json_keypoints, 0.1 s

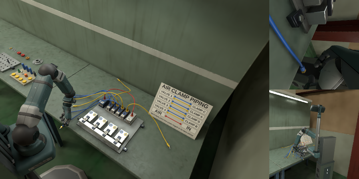R 252 218 32, -68 5 -73, -4 -100 -4, 15, tips 17 26 107, 18 68 107, 6 44 74. Base. Camera 164 -644 1156, 48 53 -70, 79 -60 9
{"arm": {"points": [333.7, 211.8, 119.1, 252.6, 235.6, 32.2, 251.3, 200.9, 30.9], "thumb": [17.3, 26.0, 106.6], "index": [17.6, 67.8, 107.5], "middle": [5.9, 43.7, 74.1]}, "base": [0.0, 0.0, 0.000]}

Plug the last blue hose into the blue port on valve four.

{"arm": {"points": [327.2, 204.6, 110.3, 249.7, 233.2, 21.8, 249.5, 201.7, 17.5], "thumb": [17.3, 28.3, 106.1], "index": [17.6, 65.7, 107.0], "middle": [5.9, 43.9, 73.5]}}
